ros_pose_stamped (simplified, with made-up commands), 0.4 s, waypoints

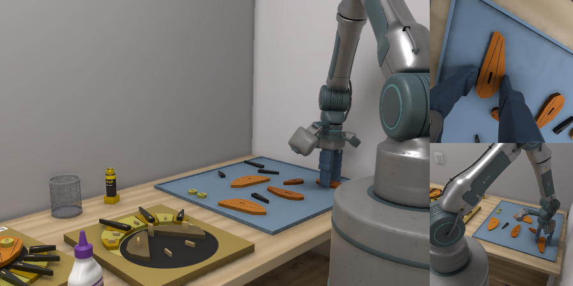R 483 -179 20, -3 8 -100, -38 92 8, 46. Base. Camera -566 756 472, 86 -46 -24, -47 -88 0
pose: {position: {x: 0.4831, y: -0.1792, z: 0.0200}, orientation: {x: 0.195, y: -0.980, z: -0.040, w: 0.006}}
gripper: {position: 0.0457}
base: {forward: 0.0000, left: 0.0000, turn_left: 0.000}

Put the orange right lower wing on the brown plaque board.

pose: {position: {x: 0.4824, y: -0.1790, z: 0.0187}, orientation: {x: 0.195, y: -0.980, z: -0.040, w: 0.006}}
gripper: {position: 0.0327}
base: {forward: 0.0000, left: -0.0001, turn_left: 0.000}
